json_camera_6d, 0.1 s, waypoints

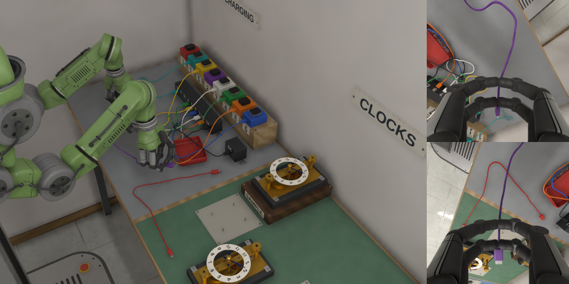R -157 70 1397, 17 78 60, 48 -60 64, 0, tips 18 -4 131, 18 5 132, -18 8 129, -18 -7 129. L -310 -135 1635, 5 62 78, -98 -12 16, 0, tips 18 6 132, 18 -5 132, -18 -7 130, -18 8 130. Base. Camera 1966, -1 -74 -68
{"right": {"position": [-0.157, 0.070, 1.397], "rotation": [-0.862, -0.176, 0.476, 0.476, -0.603, 0.640], "gripper": 0.000, "thumb": [0.018, -0.004, 0.131], "index": [0.018, 0.005, 0.132], "middle": [-0.018, 0.008, 0.129], "ring": [-0.018, -0.007, 0.129]}, "left": {"position": [-0.310, -0.135, 1.635], "rotation": [-0.199, 0.772, -0.603, -0.979, -0.124, 0.164], "gripper": 0.000, "thumb": [0.018, 0.006, 0.132], "index": [0.018, -0.005, 0.132], "middle": [-0.018, -0.007, 0.130], "ring": [-0.018, 0.008, 0.130]}, "base": [0.000, 0.000, 0.000]}

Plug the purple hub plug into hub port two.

{"right": {"position": [-0.169, -0.036, 1.383], "rotation": [-0.910, 0.361, 0.205, -0.103, -0.676, 0.730], "gripper": 0.000, "thumb": [0.018, 0.019, 0.109], "index": [0.018, -0.030, 0.096], "middle": [-0.018, -0.024, 0.101], "ring": [-0.018, 0.024, 0.101]}, "left": {"position": [-0.332, -0.245, 1.610], "rotation": [-0.664, 0.723, -0.191, -0.688, -0.491, 0.534], "gripper": 0.000, "thumb": [0.019, -0.001, 0.128], "index": [0.018, 0.005, 0.127], "middle": [-0.018, -0.002, 0.127], "ring": [-0.018, 0.003, 0.127]}, "base": [0.000, 0.000, 0.000]}
